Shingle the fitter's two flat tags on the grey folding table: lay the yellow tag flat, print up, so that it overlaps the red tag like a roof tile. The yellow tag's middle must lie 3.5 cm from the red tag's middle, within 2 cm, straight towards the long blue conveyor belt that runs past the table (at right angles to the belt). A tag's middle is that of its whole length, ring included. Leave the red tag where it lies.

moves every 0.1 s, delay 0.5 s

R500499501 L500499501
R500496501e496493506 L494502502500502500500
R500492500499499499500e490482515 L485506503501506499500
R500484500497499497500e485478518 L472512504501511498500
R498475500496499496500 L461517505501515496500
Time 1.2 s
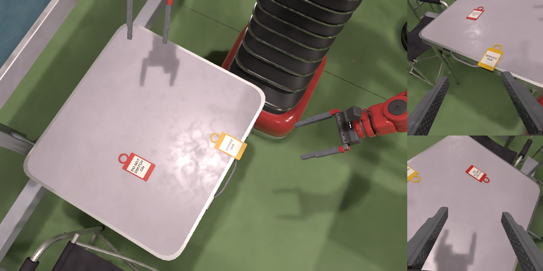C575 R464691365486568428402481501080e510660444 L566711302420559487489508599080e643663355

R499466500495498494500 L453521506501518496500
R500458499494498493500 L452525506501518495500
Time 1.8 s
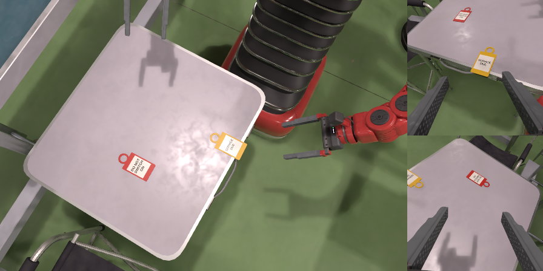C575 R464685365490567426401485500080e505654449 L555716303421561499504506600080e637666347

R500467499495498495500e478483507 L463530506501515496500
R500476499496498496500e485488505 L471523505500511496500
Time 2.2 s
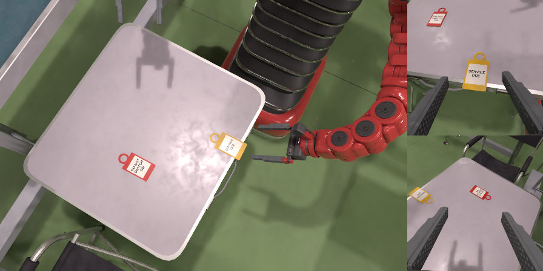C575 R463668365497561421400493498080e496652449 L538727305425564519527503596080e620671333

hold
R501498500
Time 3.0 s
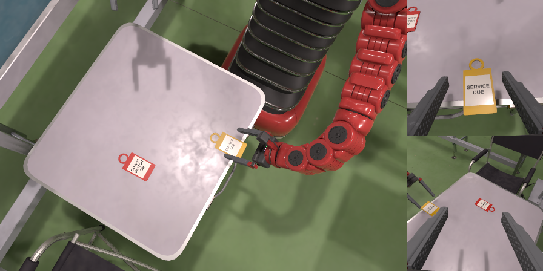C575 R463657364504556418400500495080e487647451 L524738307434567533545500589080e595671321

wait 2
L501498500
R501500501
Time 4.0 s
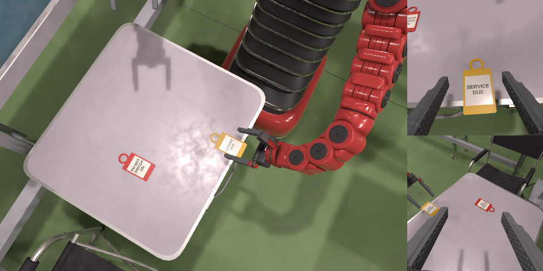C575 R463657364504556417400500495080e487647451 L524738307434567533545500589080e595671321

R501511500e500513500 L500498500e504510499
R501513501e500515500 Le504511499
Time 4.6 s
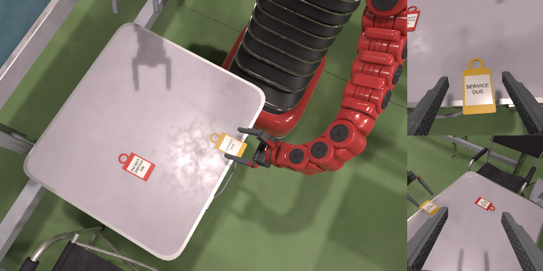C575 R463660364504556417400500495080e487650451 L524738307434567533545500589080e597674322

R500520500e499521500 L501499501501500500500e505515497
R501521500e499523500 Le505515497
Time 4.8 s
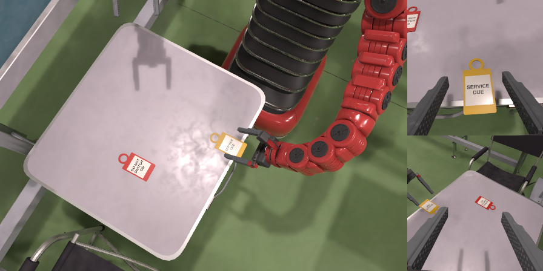C575 R463663364504556417400500495080e487653451 L524738307434567533545501589080e598676322

R501522501e500524500 Le505515496
R501523501e500524500 Le505516496
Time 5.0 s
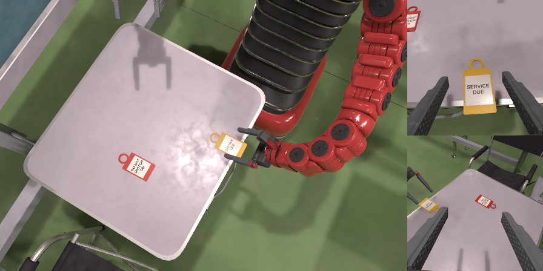C575 R463666364504556417400500495080e487656451 L524738307434567533545501589080e599678322

R500524501e500525500 L500498500e504516495
R501524501e500525500 Le504516495
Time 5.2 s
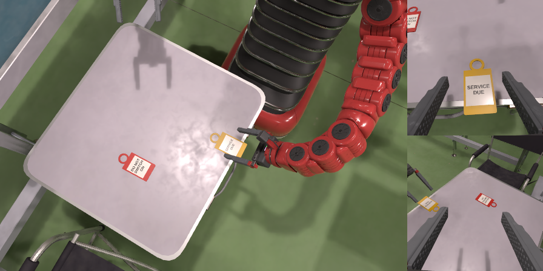C575 R463669364504556417400500495080e487660451 L524738307434567533545501589080e600680321

R501525501e501526500 Le504515495
R501526501e501526500 Le504515495
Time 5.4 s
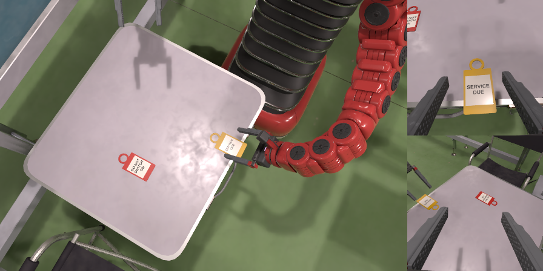C575 R463674364504556417400500495080e487664451 L524738307434567533545500589080e601683321

R500526500e501527499 Le503515494
R500527500e501527499 Le503515494
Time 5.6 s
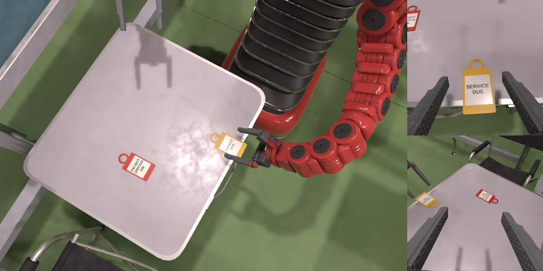C575 R463678364504556417400500495080e487668451 L524738307434567533545500589080e603686321

R501527500e501527499 Le503515494
R501527501e502527500 L500499501e502515494
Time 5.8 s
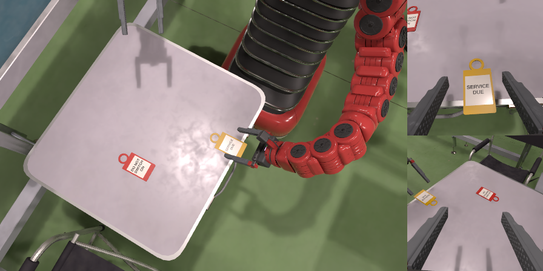C575 R463683364504556417400500495080e487673451 L524737307434567533545500589080e603689320

R501525501e501526500 Le502514493
R500524501e500525500 Le501514493
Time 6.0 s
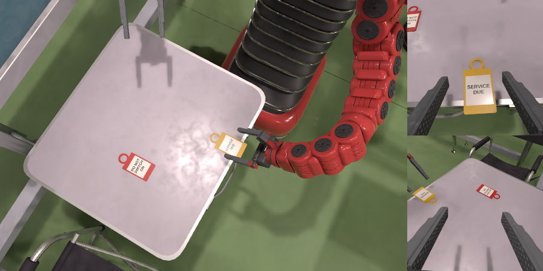C575 R463688364504556417400500495080e488678451 L524737307434567533545500589080e604691319

R500524501e500525500 Le501514493
R501524501e500525500 Le501514493
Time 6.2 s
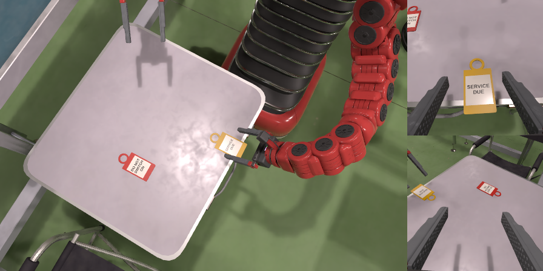C575 R463693364504556417400500495080e488683451 L524737307434567533545500589080e605694318

R501524500e500525500 Le500514492
R501524500e500525500 Le500513492
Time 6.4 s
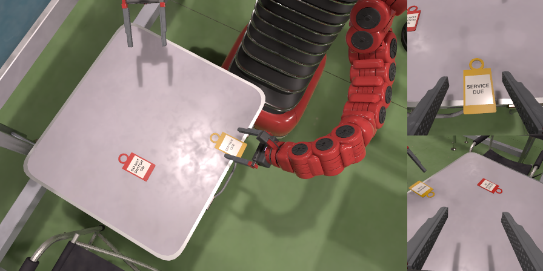C575 R463698364504556417400500495080e488687450 L524737307434567533545500589080e606697317

R500523500e500525500 Le500513492
R500523501e500525500 Le500513492
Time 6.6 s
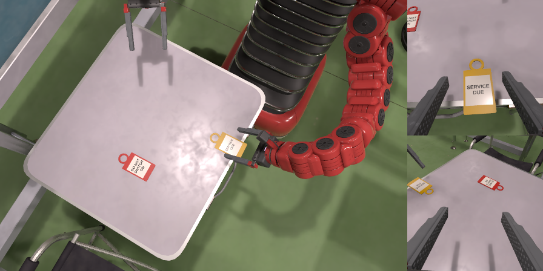C575 R463702364504556417400500495080e488692451 L524737307434567533545500589080e606699316

R500523501e499524500 Le499513492
R501522501e499524500 Le499513492
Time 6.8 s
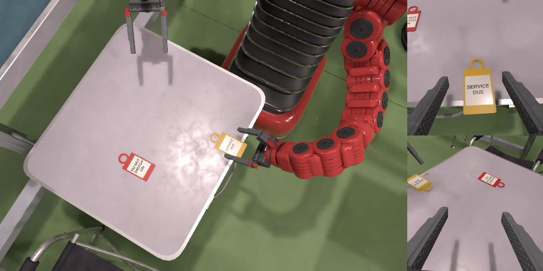C575 R463707364504556417400500495080e488697450 L524738307434567533545500589080e606702315

R501521500e499523500 Le499513492
R501520500e498523501 Le498512492
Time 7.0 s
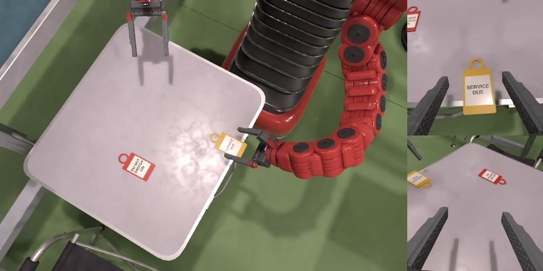C575 R463712364504556417400500495080e488701451 L524737307434567533545500589080e606704314

R501519500e498522501 L501500500e498512492
R501517501e498520500 Le498511493
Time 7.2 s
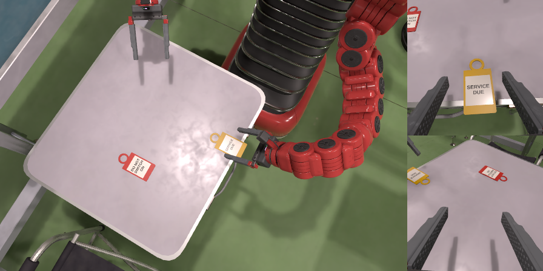C575 R463716364504556417400500495080e488706450 L524737307434567533545500589080e607706312

R500516501e499518500 L500500501e498509494
R500514501e500516500 Le498507495
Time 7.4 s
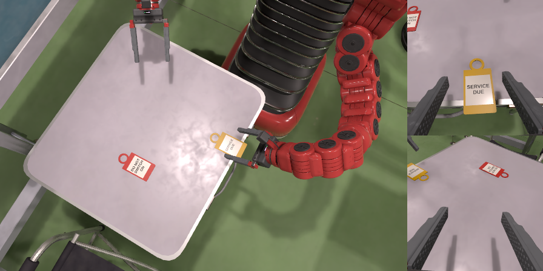C575 R463720364504556417400500495080e488710451 L524738307434567533545500589080e607709311

R501513500e500514500 Le499506495
R501511500e501513500 Le499506496
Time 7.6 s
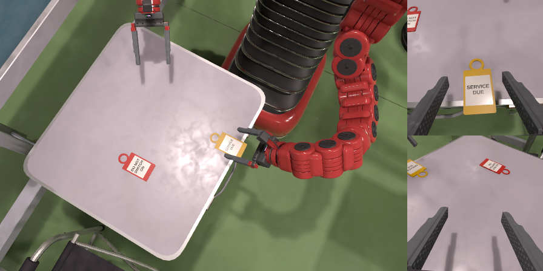C575 R463724364504556417400500495080e488714451 L524737307434567533545500589080e606711309

R501510500e501511500 Le499505496
R500508501e500509500
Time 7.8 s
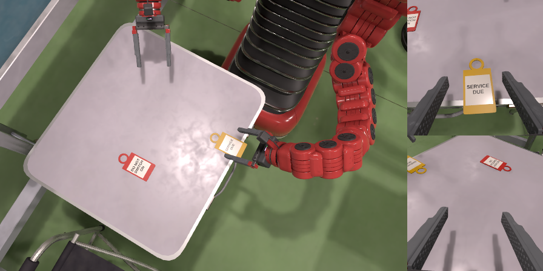C575 R463728364504556418400500495080e487718451 L524738307434567533545500589080e606713308

R500507501e500508500
R501505500e500506500
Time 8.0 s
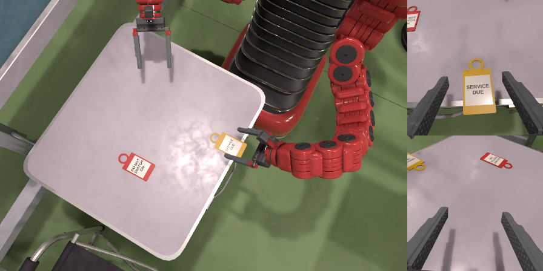C575 R463731364504556417400500495080e487721451 L524738307434567533545500589080e606714307

R501503500
L501500500
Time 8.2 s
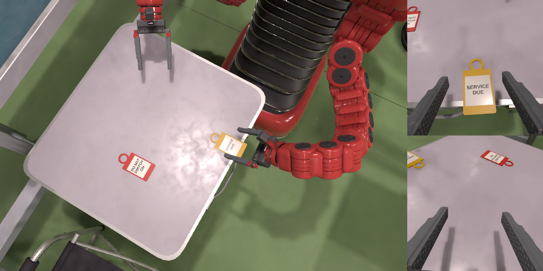C575 R463733364504556417400500495080e487723451 L524738307434567533545500589080e606715306

hold
hold
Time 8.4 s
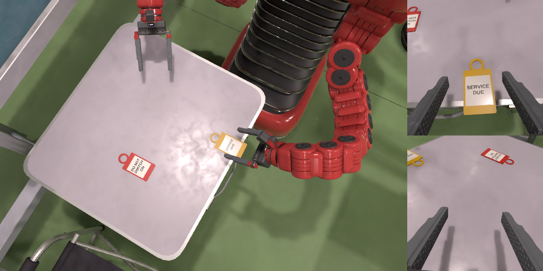C575 R463735364504556417400500495080e487725451 L524738307434567533545500589080e606716306

hold
L499507502e502502503
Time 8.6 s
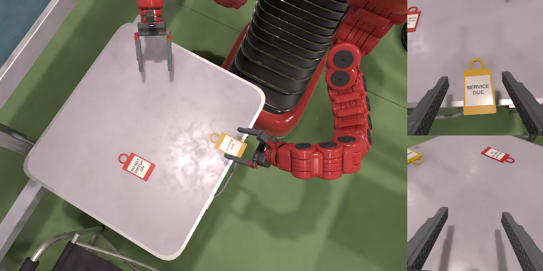C575 R463736364504556417400500495080e487726451 L524738307434567533545500589080e606716305

L498515504e503503506
L497521505e505504509
L496522505e503504509
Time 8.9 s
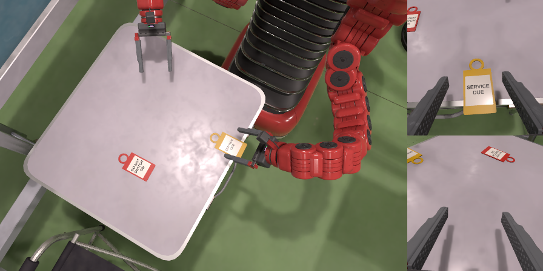C575 R463736364504556417400500495080e487726451 L524738307434567534545500589080e606716305

L496521504e501506508
L496519504
L498514502499500500500
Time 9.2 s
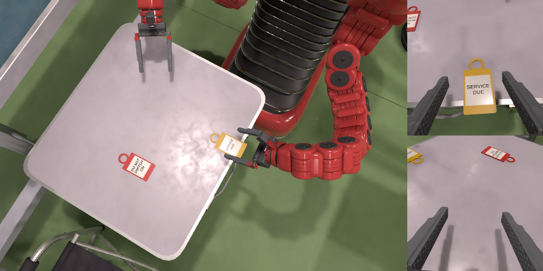C575 R463736364504556417400500495080e487726451 L524738307434567534545500589080e606717305

L500510501
L501507501
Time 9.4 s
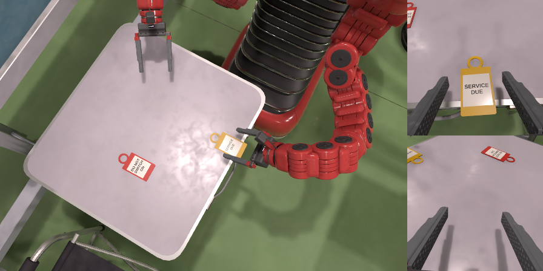C575 R463736364504556417400500495080e487726451 L523742308434567534545499589080e607717307

L500505501
hold
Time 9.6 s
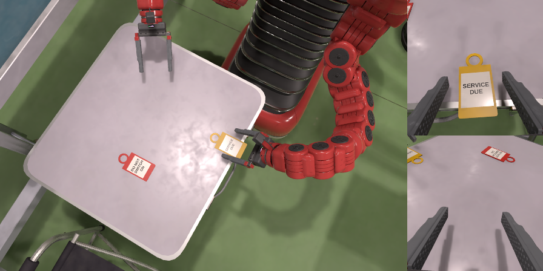C575 R463736364504556417400500495080e487726451 L522747308434567534546499589080e607718308

L500503500500500500470
hold
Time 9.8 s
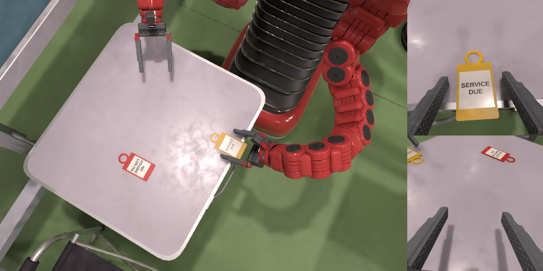C575 R463736364504556417400500495080e487726451 L522750309434567534545500589080e607720309

hold
hold
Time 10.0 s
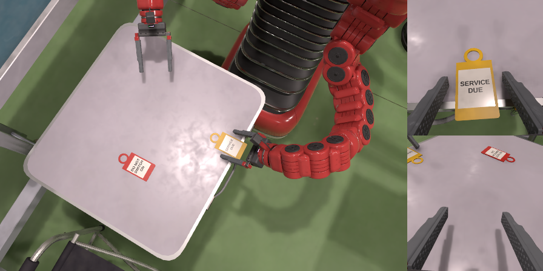C575 R463736364504556417400500495080e487726451 L522751309434567534546500589080e607721310

hold
hold
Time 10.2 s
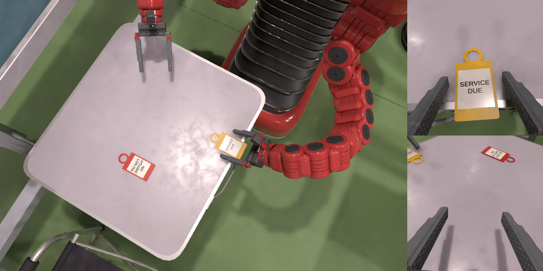C575 R463736364504556417400500495080e487726451 L521751309434567534546500589080e607721310

hold
L501500500
